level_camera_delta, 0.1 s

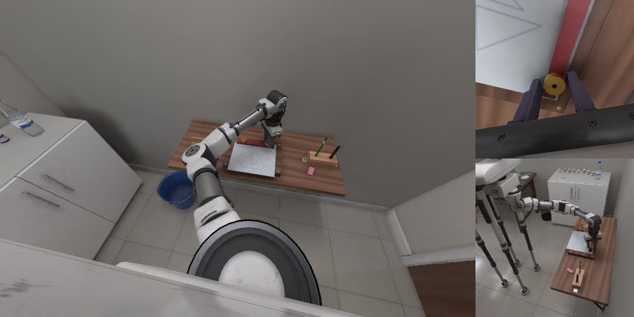R 147 565 540, 0 100 -1, -32 1 95, 38. Base. Camera 625, 0 79 61, 100 0 0

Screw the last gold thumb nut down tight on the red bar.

R500500500500500500462 B500500500
